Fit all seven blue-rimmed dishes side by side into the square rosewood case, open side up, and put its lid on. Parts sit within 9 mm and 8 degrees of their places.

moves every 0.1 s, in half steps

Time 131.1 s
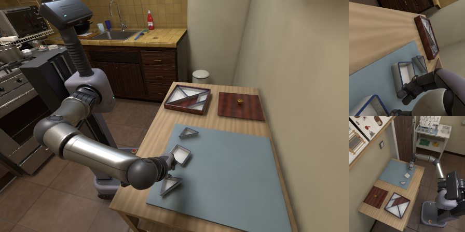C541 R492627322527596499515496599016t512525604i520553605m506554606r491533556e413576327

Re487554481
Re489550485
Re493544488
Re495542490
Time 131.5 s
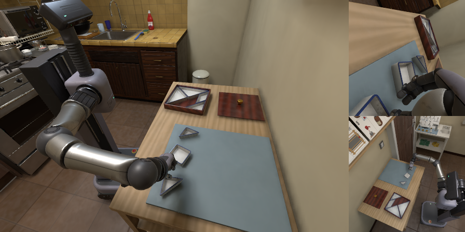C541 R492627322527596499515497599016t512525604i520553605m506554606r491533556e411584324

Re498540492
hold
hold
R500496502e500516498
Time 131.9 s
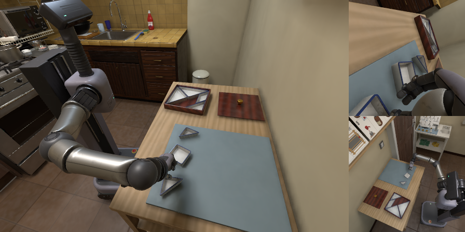C541 R492627321527596499515497599016t512525604i520553605m506554606r491533556e411589323

Re498510500
hold
hold
hold
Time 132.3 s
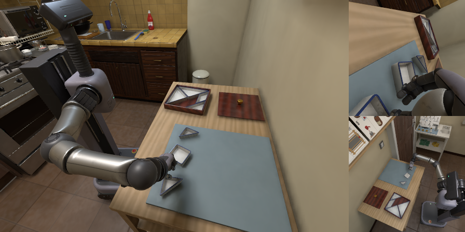C541 R492627321527596499515496599016t512525604i520553605m506554606r491533556e411590323

hold
R500512504
R498526504500502498500
R498542504
R498546504t500501500m500499500
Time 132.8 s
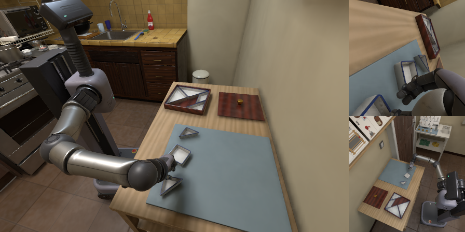C541 R492630322528596499516496599016t512525604i520553605m506554606r491533556e410591323

R498542504t501505499i500498500m500497499r500500499
R500534502t500501500m500498500
R500520502t501504499m500498499
Rt500499500m499500500
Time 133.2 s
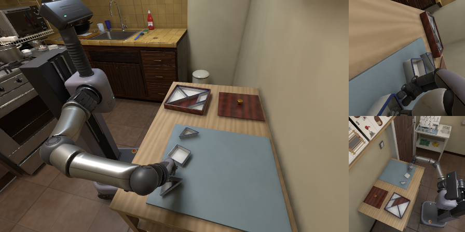C541 R492636322528596499516496599012t513528604i520552605m506552605r491533555e410593323

Rm499500500r500500501
R498500502t500502500i500497500m500497500
Ri500496500m500496500
Rt500503500i500496500m501496500
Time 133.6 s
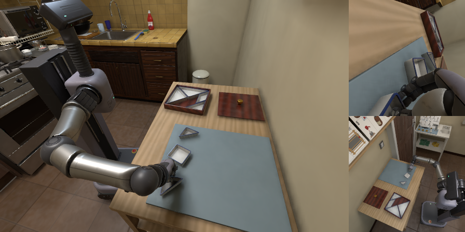C541 R492637322528596499516496599008t513529604i520550605m505550605r491533556e410593323

Rt500503500i500495500m500496500
Rt500503500i500495500m500496500
Rt500503500i500495500m500495500
Rt500499500i500497500m500499500
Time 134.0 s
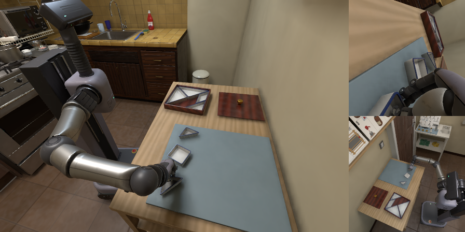C541 R492637322528596499516496599002t513531604i520545606m505546605r491533556e410593323

Rt500504499i499498499m500499499r500500499
Rt501509497i499497498m500498498r500500497
Rt501512496m500496498
Ri499496498
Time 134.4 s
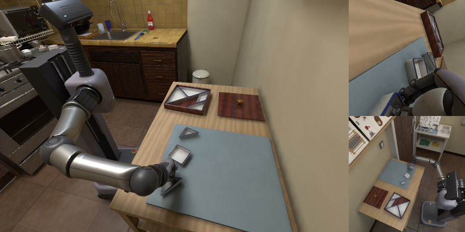C541 R492637322528596499516496599000t513532604i520544605m506545605r491533554e410593323

Ri498495498m499495497r500500498
Rr500500498
Rr500500498
Rm500495498r500500498
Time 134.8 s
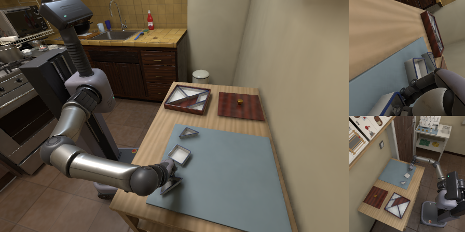C541 R492637322528596499516496599000t512532604i519545605m505545605r491533551e410593323

hold
Rr500501498
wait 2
R500498502r500501498
R500498504
hold
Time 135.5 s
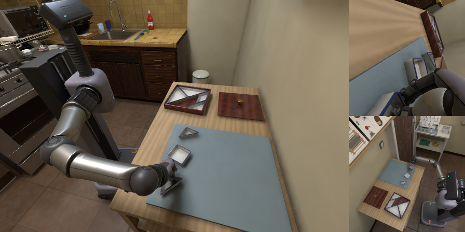C541 R492637322528596499516496599000t513532604i519545605m506545605r491535547e410593323

hold
hold
hold
R500480502
R500460504
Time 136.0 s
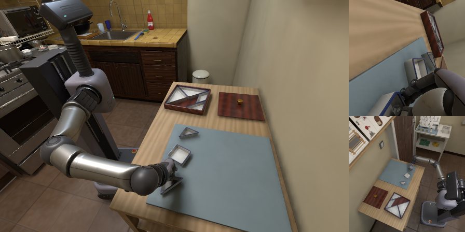C541 R493636322528596499516496599000t513532604i519545605m506545605r491535547e410593323

R501434514500502500500
R502420530500506500500
R503424564500516500500
R505440598500524500500
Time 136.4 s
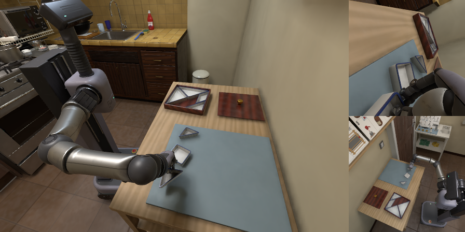C541 R493626325528596498519496598000t513532604i519545605m506545605r491535547e409591323

R509464626500530500500
R510480642500534500500
R510492648500536500500
R510496650502536500500
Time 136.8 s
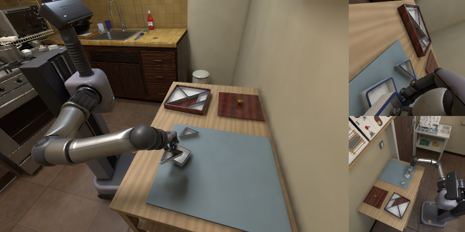C541 R495622345527596493535497594000t513532604i519545605m506545605r491535547e405592322

R510498650502536500500
R510498650502536500500
R510498650502536500500
R510498650502536500500e553452523
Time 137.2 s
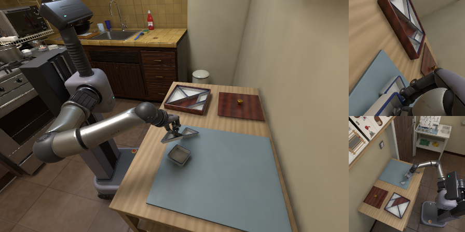C541 R497622367525596487553497585000t513532604i519545605m506545605r491535547e408588323

R510498650502536500500e566444532
R510500652502536500500
R510500650502536498500
R510500650502536498500
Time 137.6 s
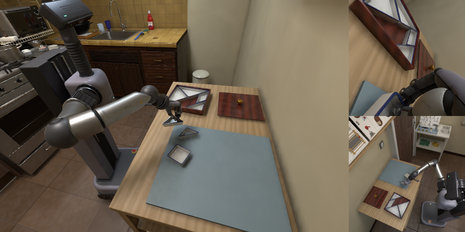C541 R498622387522596483566498575000t513532604i519545605m506545605r491535547e420578329

R510500650502536500500
R510498650502536500500e596428611
R510500650502536500500e593438623
R510500648502536500500e587450631
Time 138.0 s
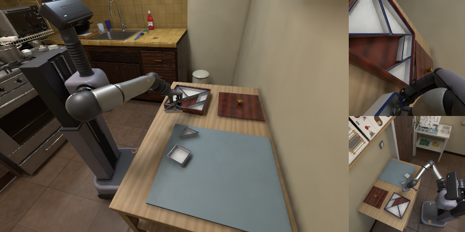C541 R500622412519596479581497559000t513532604i519545605m506544605r491535547e434566345

R510504638502534500500e575462634
R509508624502530500500e563474627
R505510600500524498500e546486606
R504512576500518498500
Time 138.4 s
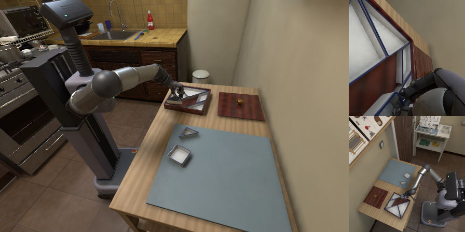C541 R502623432515596477589497545000t513532604i519545605m506544605r491535547e445560365

R501508548
Rt501511496i500495498m499496498r500501499
R499500510502502500500
hold
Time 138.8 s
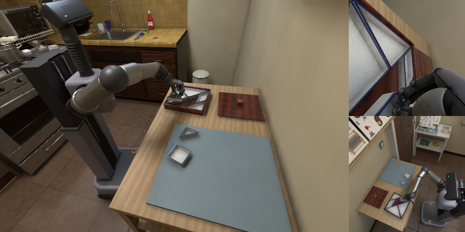C541 R502624438514596476591496541000t513532604i520545605m505545605r491536547e448560371

Ri499496499
hold
R498502500
R498510494498496500500
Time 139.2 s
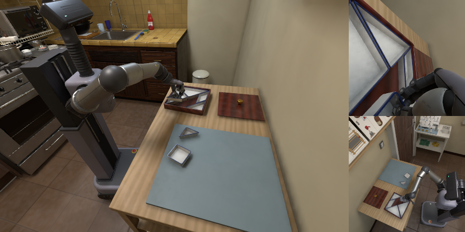C541 R502624438514596477591496540000t513532604i520545606m505545605r491536546e448560371

R495522490498494500500
R495534490
R496540494
R496540498
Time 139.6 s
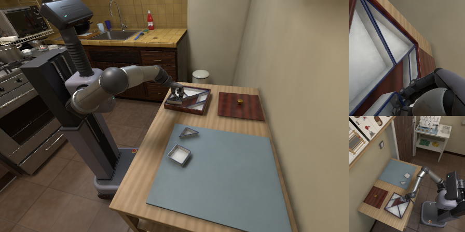C541 R502628436515596476590497543000t513532604i520545606m505545605r491536546e448562370

R496538500
R492534500500498500500
R490530501
R490528501500496500500
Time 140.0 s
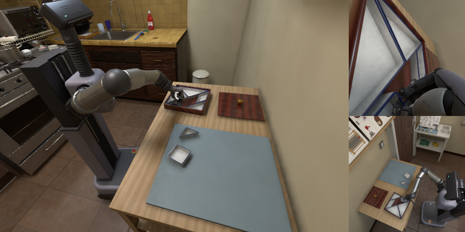C541 R501634436515596476590497543000t513532604i520545606m505545605r491536546e449563371

R492526500500494502500
R494518500
hold
hold
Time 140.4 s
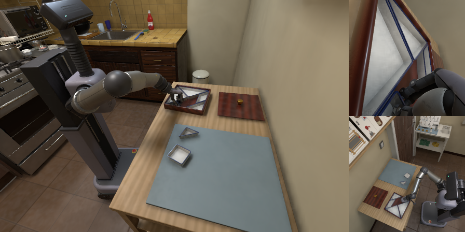C541 R500638436515596477589497545000t513532604i520545606m505545605r491536546e450564370

hold
Rt500510497i499495498
hold
Rt500505498i499498499m500498499
R500498500t501500500i500501500m500499500
Rt500498500i500502500m500501500
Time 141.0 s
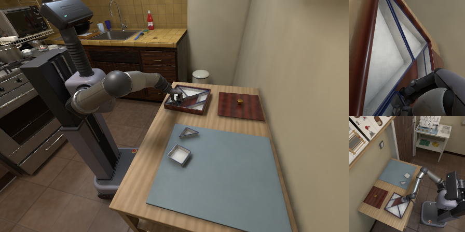C541 R500637436515596477589497546002t513532604i520546606m505546605r491536546e450565370

Rt500497500i500503500m500503500
Rt500496500i500504500m500504500
Rt500494500i500507500m500507500r500499502
Rt500496500r500499504
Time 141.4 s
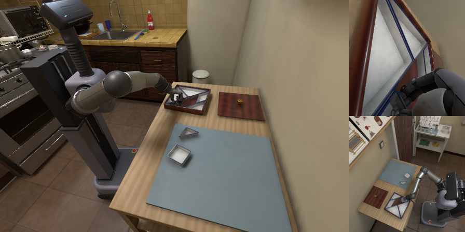C541 R500637436515596477589497546012t513527604i520551605m505551605r491536547e450564370

R498498502r500500505
Rr500499505
R498486502r500499504
R498466502r500499504e492490492
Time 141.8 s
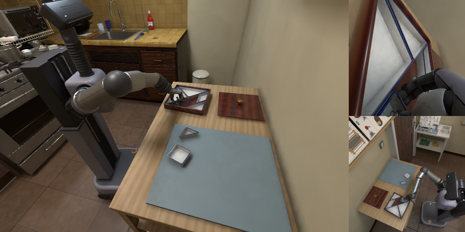C541 R500637436515596477589497546016t513525604i520554605m505554605r491534553e450564370

R500438494502504498500e483482485
R501416482504510496500e473472473
R504416464508518492500e464472462
R503434446513526485500e463480452
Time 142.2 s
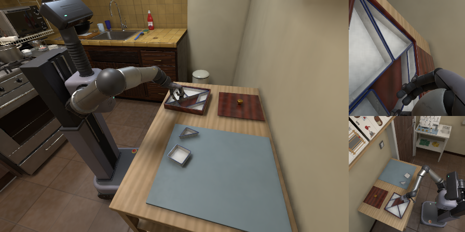C541 R501625433516596478591494540016t513525604i520554605m505554605r491534555e446561367

R504460436517532479500
R504482430521536473500
R504494432520534469500
R504498432520534467500
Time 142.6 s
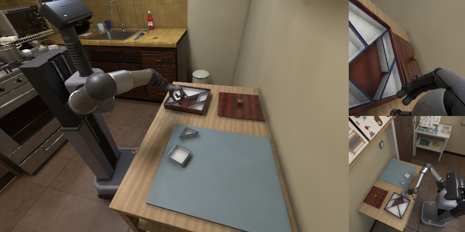C541 R502622422526595485595478522016t513525604i520554605m505554605r491534555e441560358

R504500432520534467500
R504500430520536469500
R504498424519538473500
R508500417517540481500
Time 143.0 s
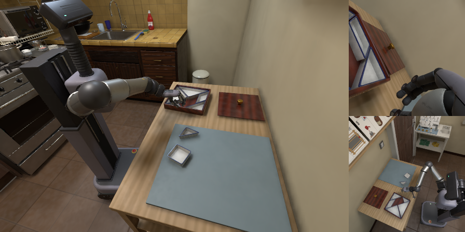C541 R503622411539591488592461500016t513525604i520554605m505554605r491534555e438563351

R509498411514544491500e480522459
R511498409512546503500
R513498409511546511500
R513498409509548516500
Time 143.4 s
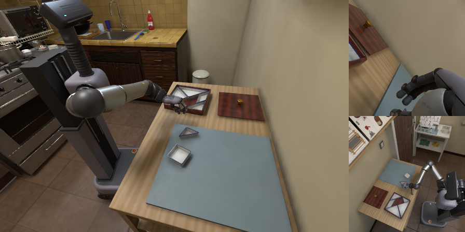C541 R505622397535593486590463476016t513525604i520554605m505554605r491534555e435566345

R511506413509546512500
R511516417506544506500
R508524429504538500500
R507528444504530496500
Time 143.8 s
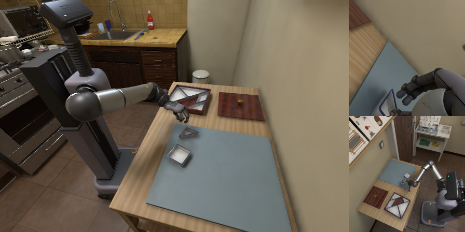C541 R506624385528594483584467457016t513525604i520554605m505554605r491534555e433567343

R504522462502520496500
hold
hold
hold
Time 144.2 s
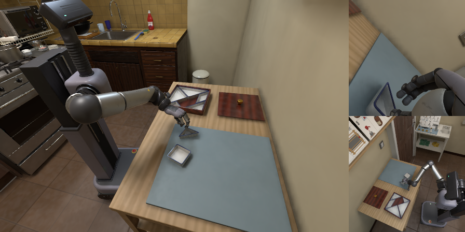C541 R507627380528594481579466449016t513525604i520554605m505554605r491534555e433569342

hold
R498512502500502500500
R498528504
R498540504e516520503
R500546504t500501500i500498500m500498500
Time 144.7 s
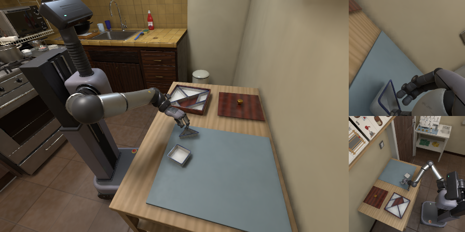C541 R507630380528594481579466448016t513525604i520554605m505554605r491534555e435570342

R500542502t500503499i499497499m500498499
R500534502t500501500i500498500m500499500
R498520502500500498500t500503499i500498499m500499499
Rt500506499i500497499m500497499r500500498
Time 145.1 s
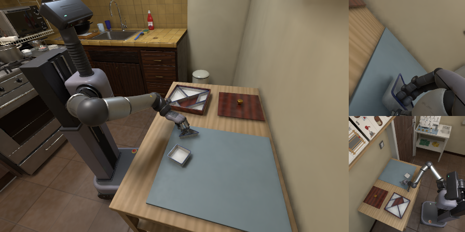C541 R507636380528594481579466448012t513527604i520551605m505552605r491534555e437572343

Rt500500501i500501500m500500501r500499500
Rt500500501i499500500m500499500
Ri500499501m500499501
Rt500503500i500497500m500495500
Rt500504500i500497500
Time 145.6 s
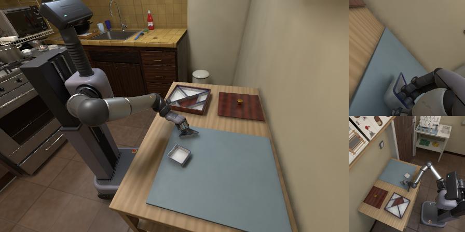C541 R507636380529594481578465448008t513529604i520549605m505549605r491533555e437573343

Rt500504500i500495500m500495500
Rt500504500m500495500
Rt500499500i500496500m500499500
Rt500502499i500499499m500499499
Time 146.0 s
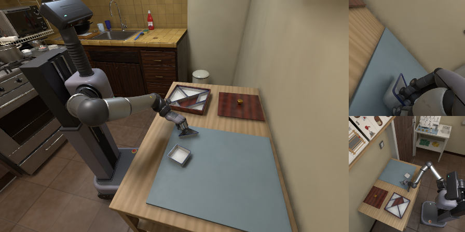C541 R507636380529594481578465448002t513531605i520546606m505546606r491533555e437573343

Rt501507498i499498499m500497498r500501499
Rt501512496i499497498m499495497r500500497
Rt501512496
Ri499495498m499494497r500500498
